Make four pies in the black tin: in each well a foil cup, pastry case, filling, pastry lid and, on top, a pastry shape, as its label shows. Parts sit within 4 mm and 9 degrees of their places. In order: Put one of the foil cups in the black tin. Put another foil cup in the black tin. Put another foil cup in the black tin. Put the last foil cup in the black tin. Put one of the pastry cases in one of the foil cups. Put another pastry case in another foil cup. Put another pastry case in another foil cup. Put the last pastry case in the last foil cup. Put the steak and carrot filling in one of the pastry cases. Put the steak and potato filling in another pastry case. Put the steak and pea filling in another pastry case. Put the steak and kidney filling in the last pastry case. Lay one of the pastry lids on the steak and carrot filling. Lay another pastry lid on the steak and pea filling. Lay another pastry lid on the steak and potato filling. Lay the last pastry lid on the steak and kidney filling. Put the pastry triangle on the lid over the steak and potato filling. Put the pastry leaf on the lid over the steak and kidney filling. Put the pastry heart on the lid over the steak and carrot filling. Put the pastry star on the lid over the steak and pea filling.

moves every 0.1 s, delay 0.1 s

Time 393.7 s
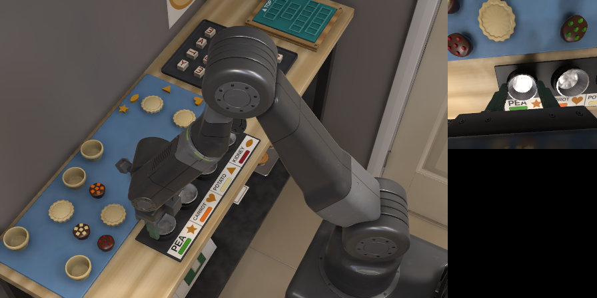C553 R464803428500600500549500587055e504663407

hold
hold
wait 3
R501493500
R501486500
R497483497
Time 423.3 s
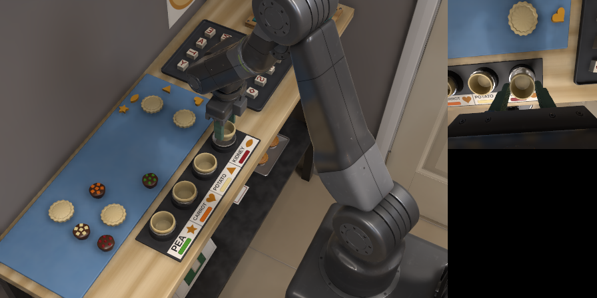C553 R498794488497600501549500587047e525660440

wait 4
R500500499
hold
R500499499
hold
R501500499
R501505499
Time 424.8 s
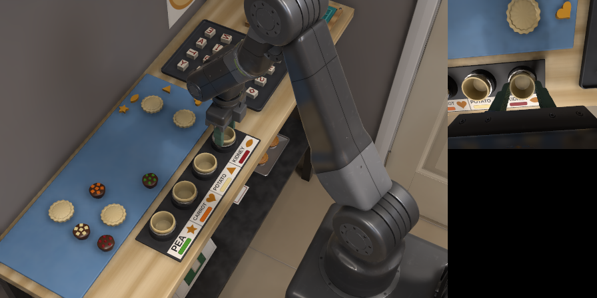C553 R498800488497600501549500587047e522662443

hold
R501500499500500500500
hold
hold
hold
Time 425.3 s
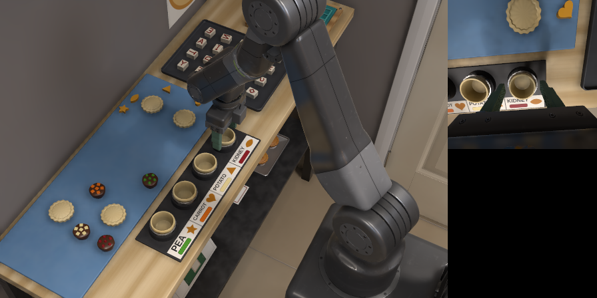C553 R498801488497600502549500587066e521663444

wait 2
R501492499
R500486499
R493485495
R484487491500500500481
R473491486
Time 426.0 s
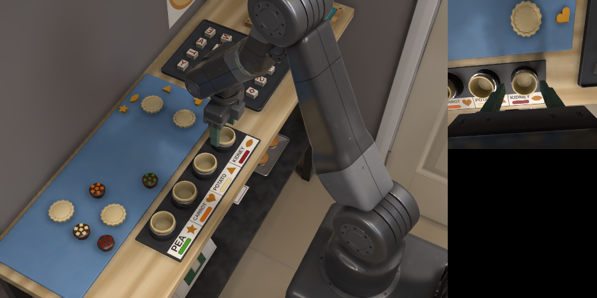C553 R496796487497600502549500587066e523661441

R465494481
R457497478
R453499476499500499500
R452500475
R452499475
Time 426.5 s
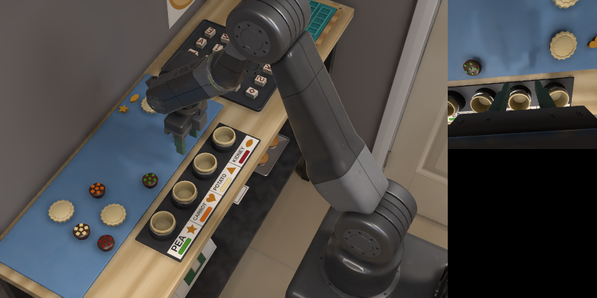C553 R474794476499600501549500587047e515662433

R452499475
R452499475
R452499475499500500500
R452499475
R454501476
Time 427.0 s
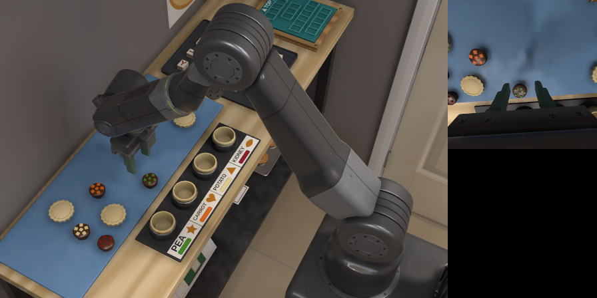C553 R447793463499600501549500587047e502668425

R457502478500500500500
R464504482
R473506486499500500500
R484508491
R492509495
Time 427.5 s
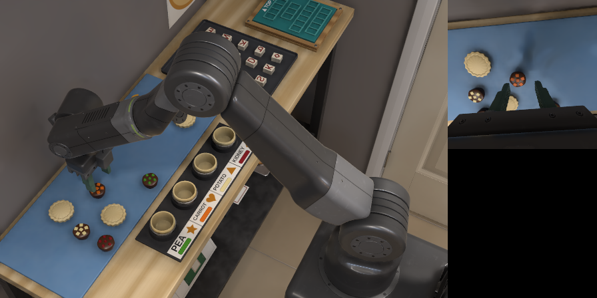C553 R427796453500600500549500587047e490677420

R498505498
hold
hold
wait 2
R501499501
hold
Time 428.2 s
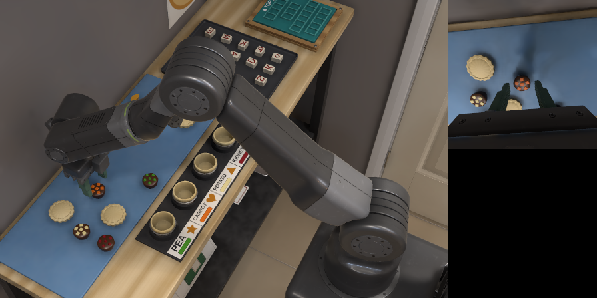C553 R425798452500600500549500587047e488679419

hold
hold
R501505499
R501510498
R501509498
R501505499
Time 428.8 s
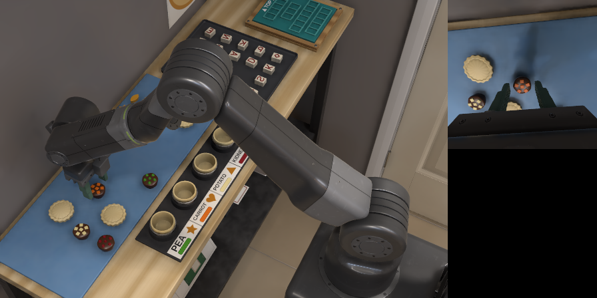C553 R425801451500600500549500587047e487680420

hold
hold
R501500500500500500487
hold
R501499500
hold
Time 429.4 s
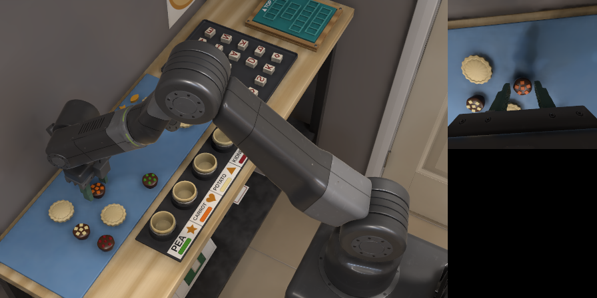C553 R425802451500600500549500587036e486681420

hold
hold
R501496500
R501492500
R501488500
R502484500
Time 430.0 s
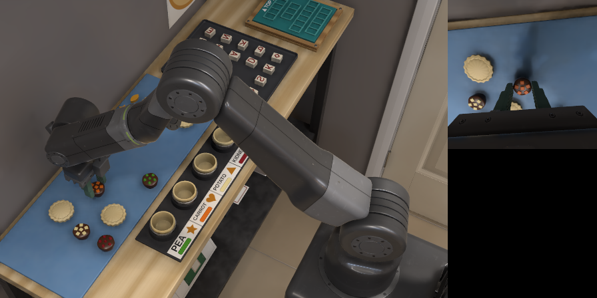C553 R425800451500600500549500587035e487680419

R507481500
R515481499
R527484498
R537489498
R544493498
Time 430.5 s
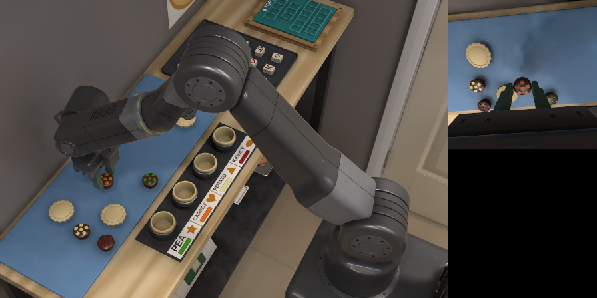C553 R434791451500600500549500587035e494673418

R547497497
R548499497
R548499497
R547500497
R544501497
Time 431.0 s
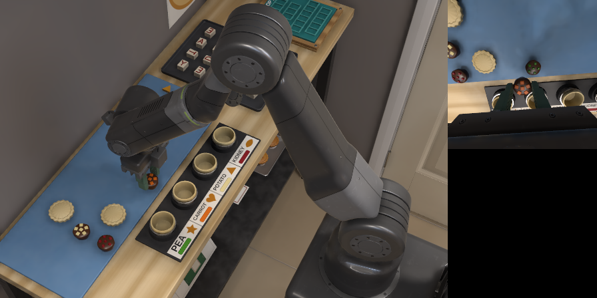C553 R459790449499600500549501587035e508661417

R537502498
R529503498
R519504498
R511504499
R506503499
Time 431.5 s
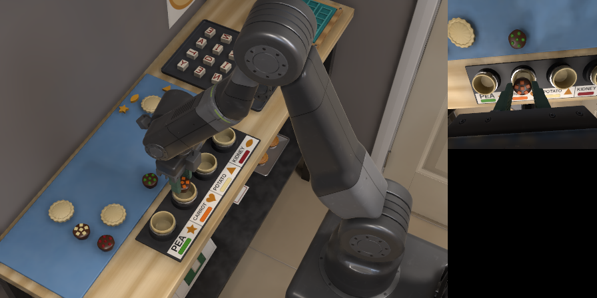C553 R475792448500600500549500587035e516657417

hold
hold
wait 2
R500504500
R501509500
R501511500
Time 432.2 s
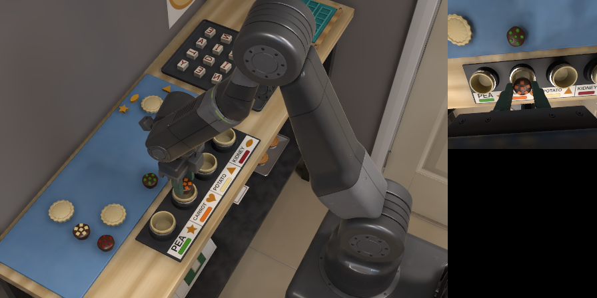C553 R476794448500600500549500587035e516657417

R501510500
R501507500
R501504500501500500512
hold
hold
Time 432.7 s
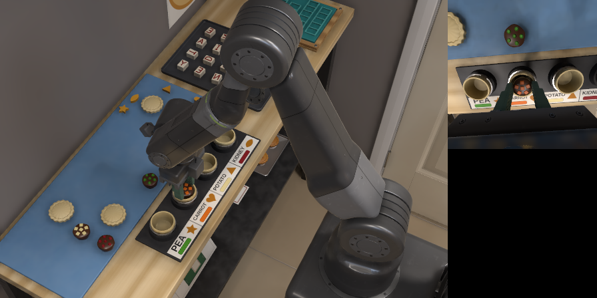C553 R476798448500600500549500587035e512660419

hold
hold
hold
R501497500
R500494499
R496491497
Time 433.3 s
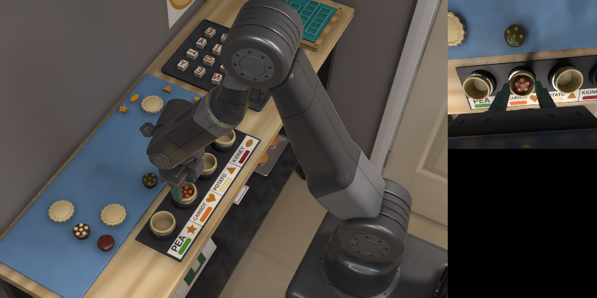C553 R476798448500600501549500587047e512659418

R490490495
R480492491
R471494488
R463497484
R458498481
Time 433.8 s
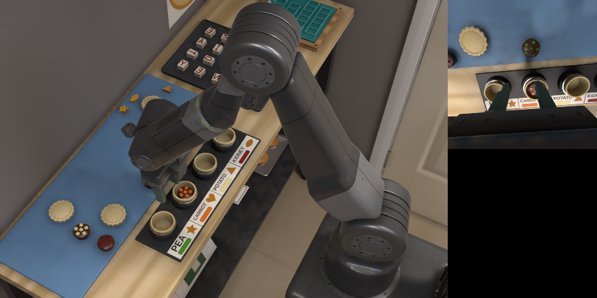C553 R465794444500600501549499587047e511659415

R456499481
R456499481
R455499481
R456499481
R458501481
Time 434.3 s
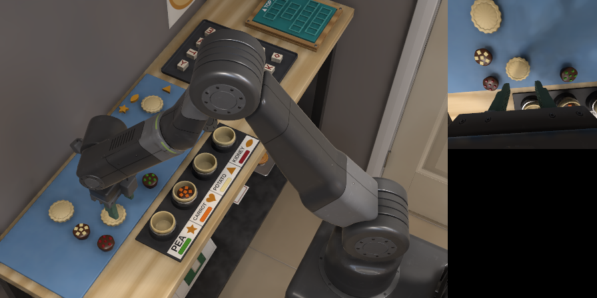C553 R440794433500600501549499587047e500666409

R460502482
R467505486
R475507490
R485508494
R493507497
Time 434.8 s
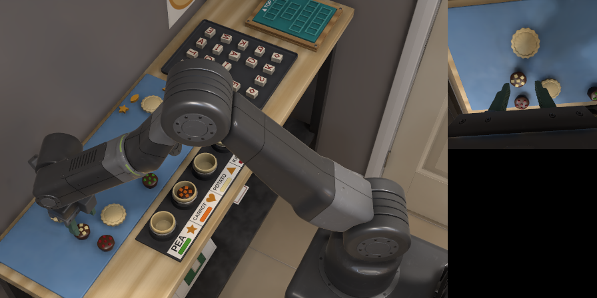C553 R421796426500600501549499587047e489676405

R499504499
hold
hold
R501499500
R501500500
R501505500499500500500
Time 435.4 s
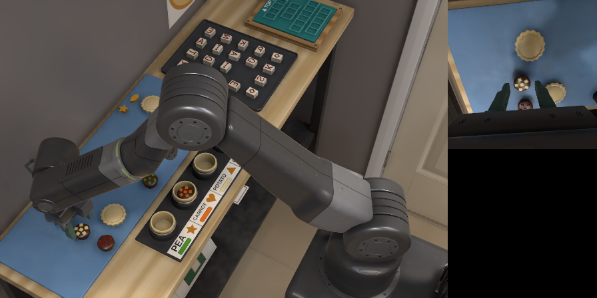C553 R420798425500600501549499587047e487678404

R501510499
R501509499
R501505499
hold
hold
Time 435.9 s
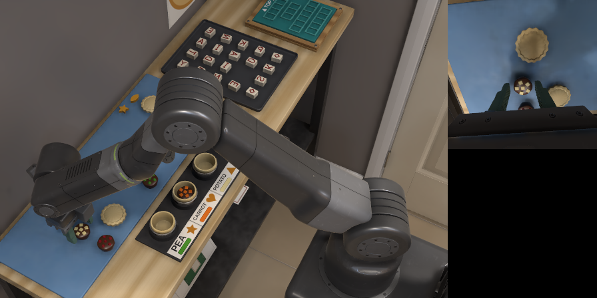C553 R420802424500600500549500587047e485680404

R501499501500500500486
hold
hold
hold
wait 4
R501495500
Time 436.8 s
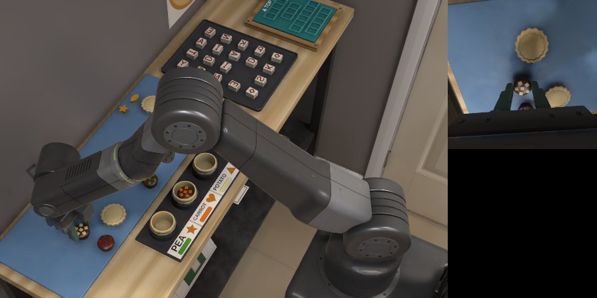C553 R420802425500600500549500587035e485680405

R501490500
R501484500
R503481501
R510480506
R518481512
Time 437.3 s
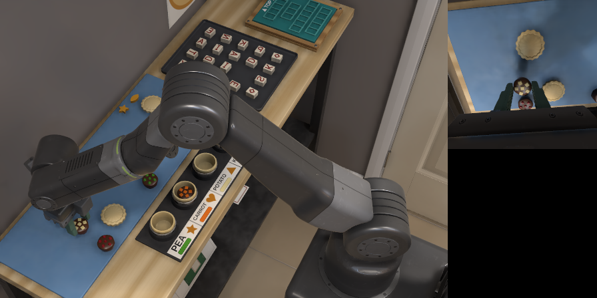C553 R421795425500600500549500587035e488677404

R530487519
R538492524
R542496527
R544498528
R544499528
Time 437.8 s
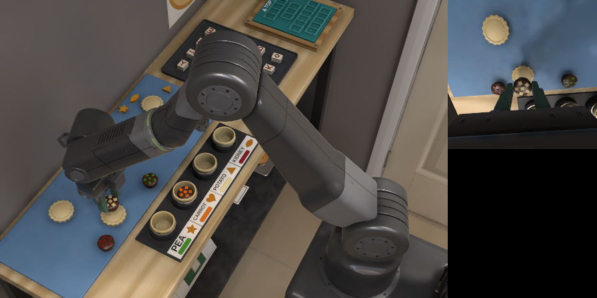C553 R439790437500600500549500587035e498668410

R544499528
R544500528
R544500528
R544499528
R543499528
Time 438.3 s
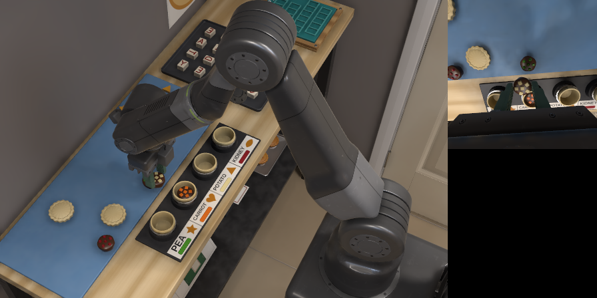C553 R463790452500600499549501587035e510661418

R541500527
R540501525
R534501521
R527502517
R518504511
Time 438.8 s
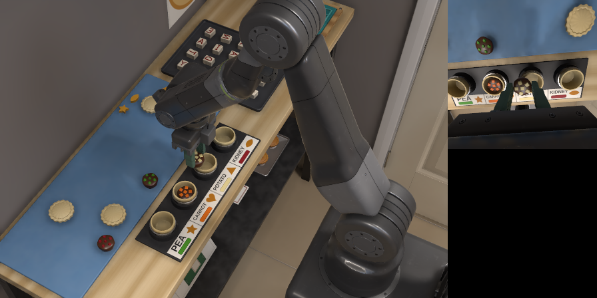C553 R483791466500600499549501587035e519657426

R510505506
R504503502
R502501500
hold
hold
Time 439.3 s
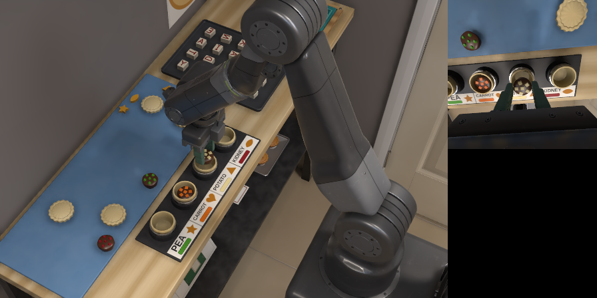C553 R487793468500600500549500587035e520657429

hold
hold
R500499499
hold
hold
R501500499
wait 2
R500504499
R500509499
R500511500
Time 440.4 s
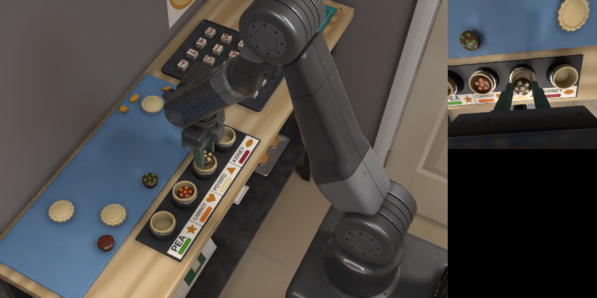C553 R487794468500600500549500587035e519658429

R501510500
R501507499
R501503499500500501512
R501501499
hold
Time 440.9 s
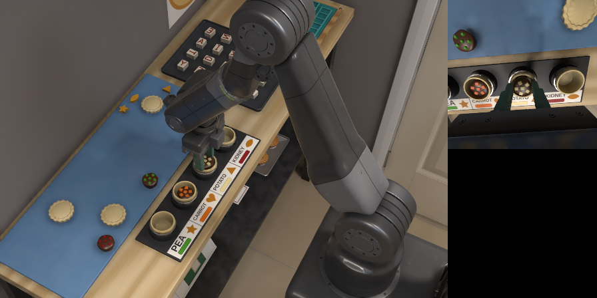C553 R487799468500600500549501587035e516660431

hold
hold
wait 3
R501496500
R500493500
R497491498
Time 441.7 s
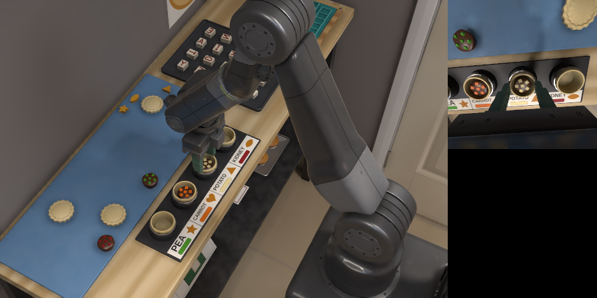C553 R487798468500600500549501587047e517660431

R491491496
R482492493
R474494491
R467497489
R462498487
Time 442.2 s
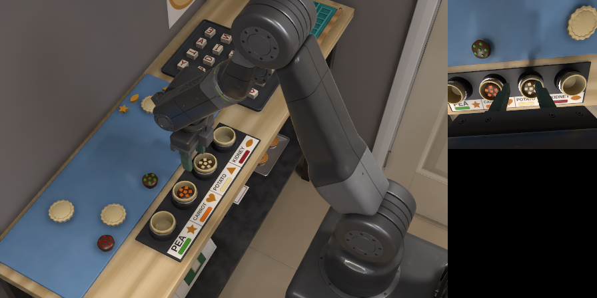C553 R479794466500600500549500587047e516659427

R461500487
R464502487
R470505489500501500500
R478507492
R488508496
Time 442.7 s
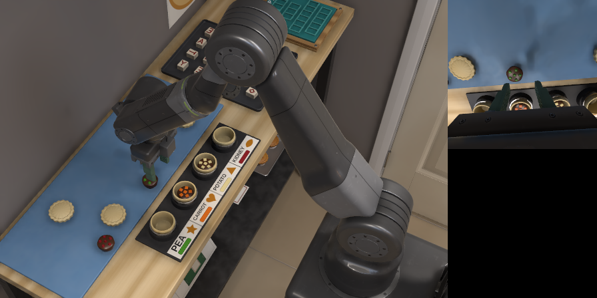C553 R459795459500600500549500587047e506665424

R495507498
R499504499
hold
hold
R501505500
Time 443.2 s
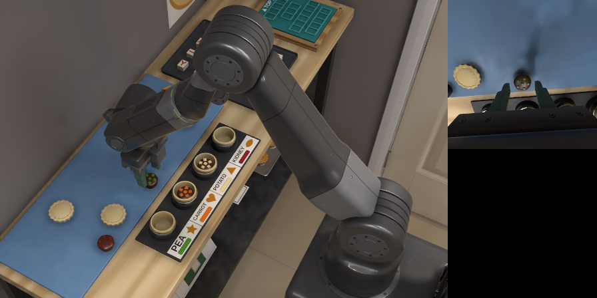C553 R455798458500600500549500587047e502667424

R501510500
R501509500
R501505500
hold
hold
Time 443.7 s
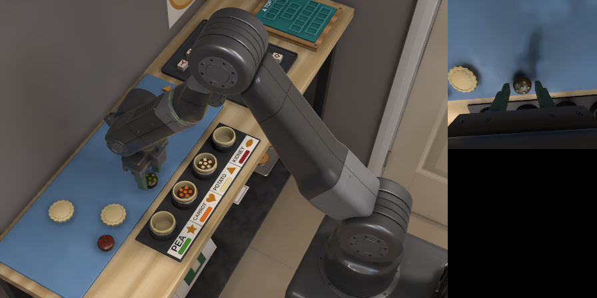C553 R455802458500600500549500587047e500669424

R501500499500499500487
hold
hold
R501499500
hold
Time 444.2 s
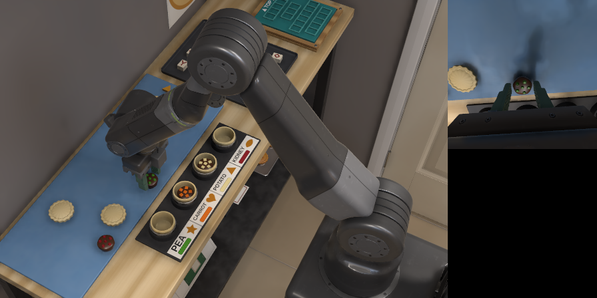C553 R455802458500600500549500587035e500670424

hold
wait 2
R500496500
R501492500
R501488500
R501485499
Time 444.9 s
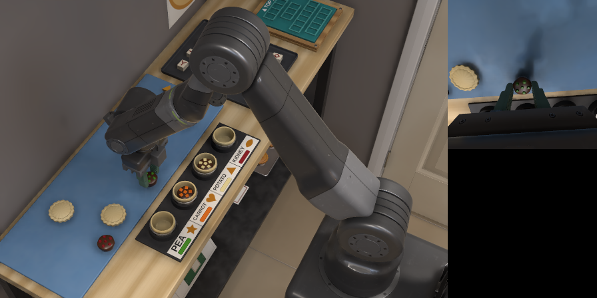C553 R455800458500600500549500587035e501669424

R503481493
R505480486
R509483473
R512489463
R514495457
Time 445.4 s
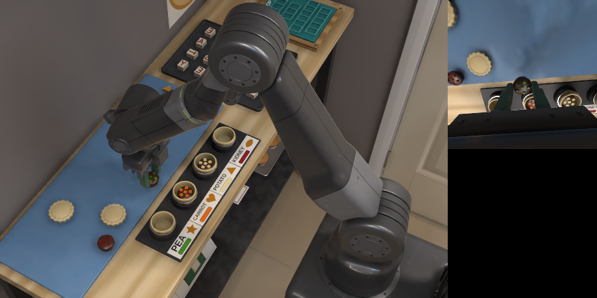C553 R458791449500600500549500587035e507662419

R514499457
R512501462
R510503470
R507505481
R505505489
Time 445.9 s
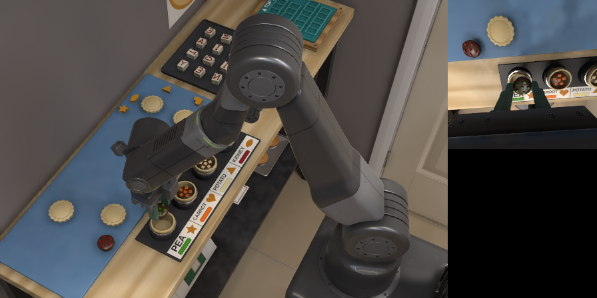C553 R464792430500600500549500587035e512658407

R503503495500500500500
hold
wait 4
R501499501
hold
hold
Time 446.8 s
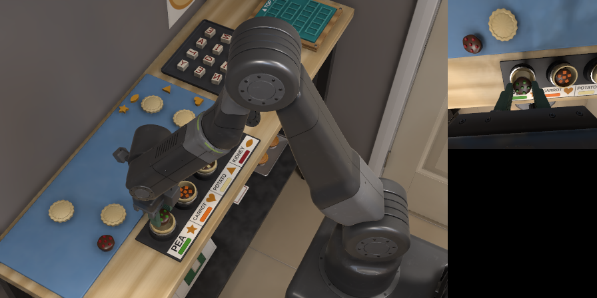C553 R464793428500600500549500587035e512658406

hold
R501505500
R501510500
R501511500
R501509500
R501507500
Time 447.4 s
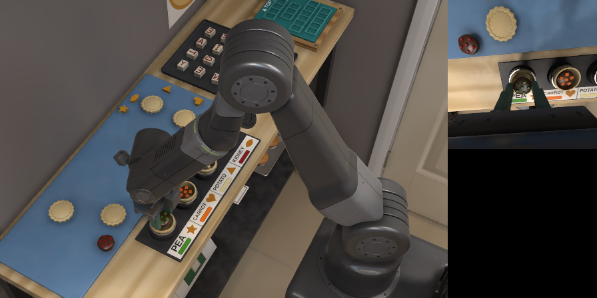C553 R464796428500600500549500587035e509659406

R501504500500500500512
hold
hold
hold
hold
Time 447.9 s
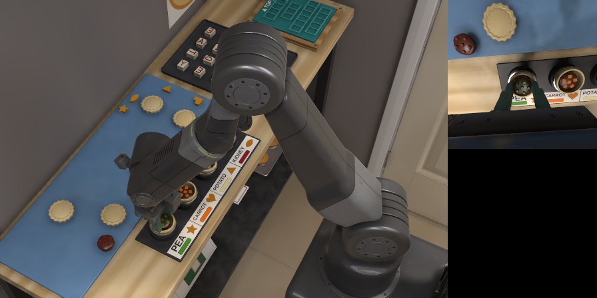C553 R464799428500600500549500587035e507661407

hold
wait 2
R501496500
R500493500
R497491499
R492491497
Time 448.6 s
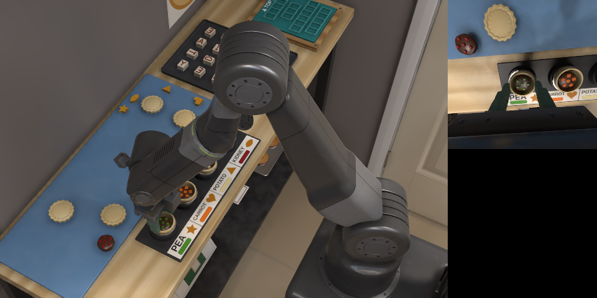C553 R464797428500600500549500587047e508660406

R484492494
R476494491
R468496488
R463498487
R463500487
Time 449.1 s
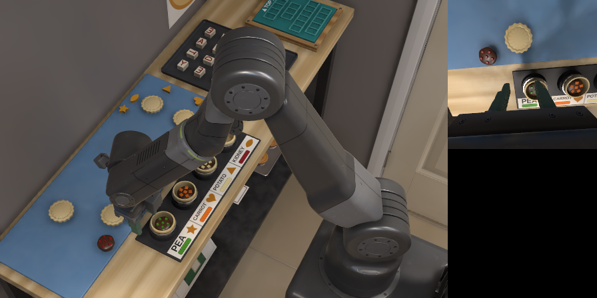C553 R453794424500600500549500587047e506662404

R466502487
R472505490
R479507492
R488508496
R495507498
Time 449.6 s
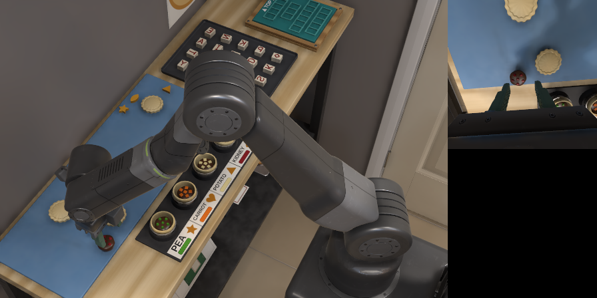C553 R436796418501600500549499587047e496669401

R499504500
hold
hold
hold
R501505500
R501510499
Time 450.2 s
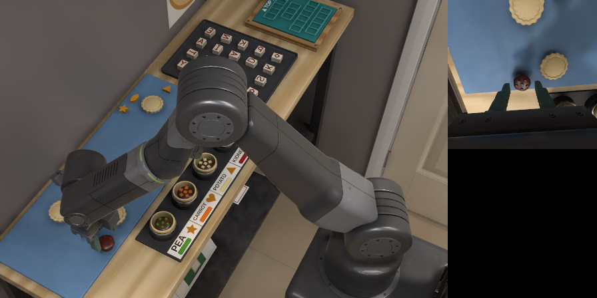C553 R434798418500600500549500587047e494671401

R501509500
R501505500
hold
hold
R501499500500500501487
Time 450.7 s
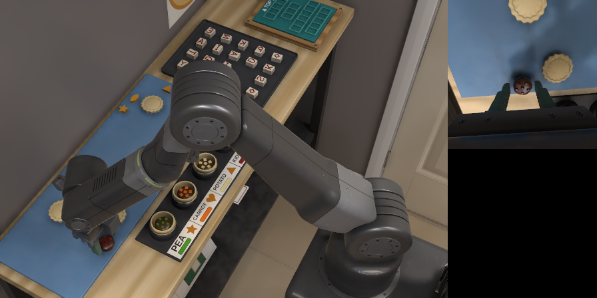C553 R434802417500600500549500587047e492673400

hold
hold
hold
hold
hold
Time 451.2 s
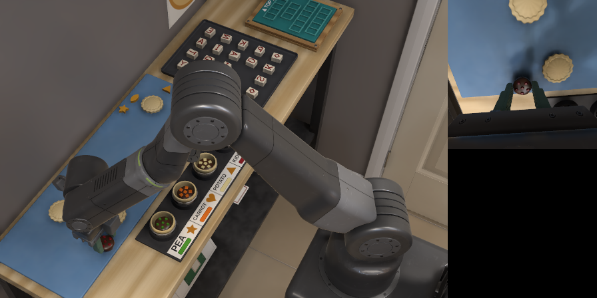C553 R434802417500600500549500587035e492673400

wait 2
R502496501
R502492501
R501488500
R502485501
R506481506
R512479513
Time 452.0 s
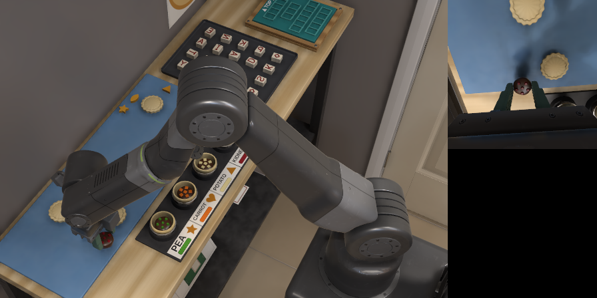C553 R434798417500600500549500587035e495670400

R522483523
R530489532
R535495538
R537498540
R538499541
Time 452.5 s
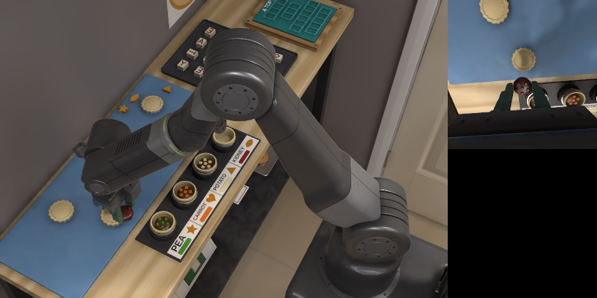C553 R447790431499600500549500587035e504663408

R538499541
R538500541
R537499541
R537499541
R538499540
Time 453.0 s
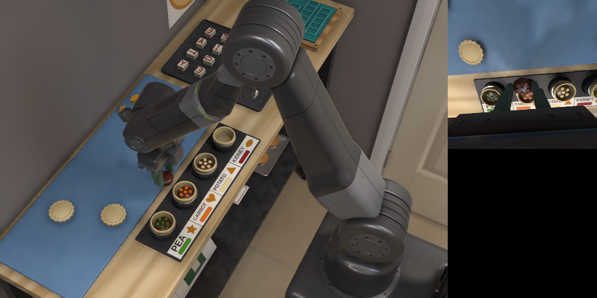C553 R467790454499600500549501587035e513659420

R538499540
R537499540
R536500539
R534501537
R529502531
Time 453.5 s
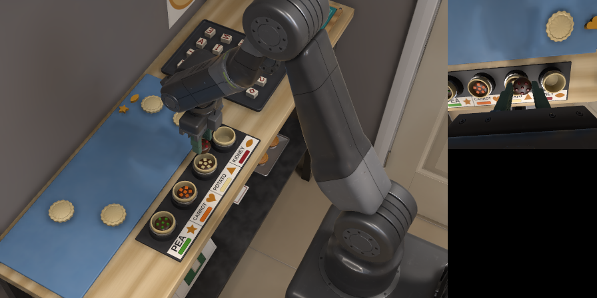C553 R487790476499600500549501587035e522658432

R522502524
R515504516
R509505509
R504503503
hold
